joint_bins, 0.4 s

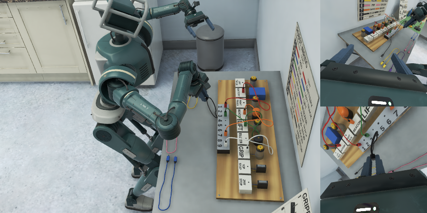R joints 85 45 -76 127 -104 89 -67, 410 -112 169, 32 15 -93, -48 -83 -30, 12. L joints -45 68 55 110 -46 63 -61, 391 377 224, 53 -76 -39, -82 -57 1, 110. Torso joints 309. Base. Camera 474 -1379 1293, -16 72 -67, 99 12 -11

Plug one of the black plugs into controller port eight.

121 185 122 147 95 110 51 0 128 128 128 128 128 128 128 255 128 128 128 128
